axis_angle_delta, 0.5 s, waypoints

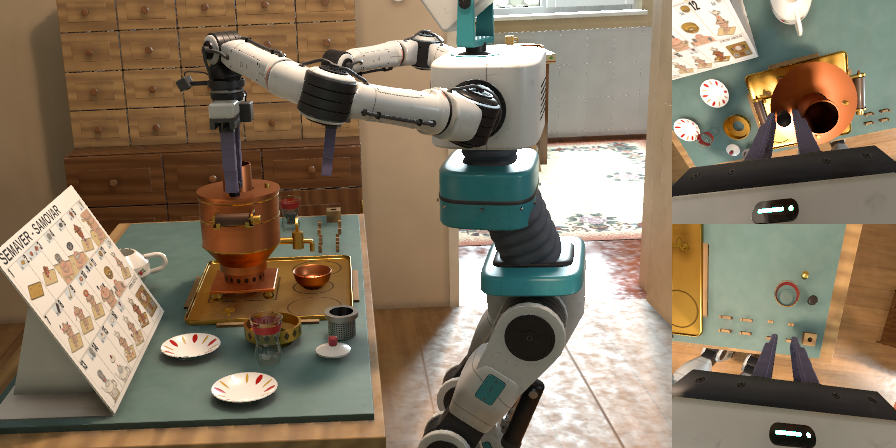R 459 -206 166, 14 4 -99, 26 -97 0, 24. L 496 300 254, 0 0 -100, 18 -98 0, 31. Base. Camera -182 1933 675, 27 -92 -28, -96 -27 -4

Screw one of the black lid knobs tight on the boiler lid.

right position: 0.0 -0.1 0.0; rotation: -0.01 -0.62 -0.79 0.4
left position: 0.0 0.0 4.2; rotation: -0.01 -0.01 1.00 6.5
base: 0.0 0.0 0.0
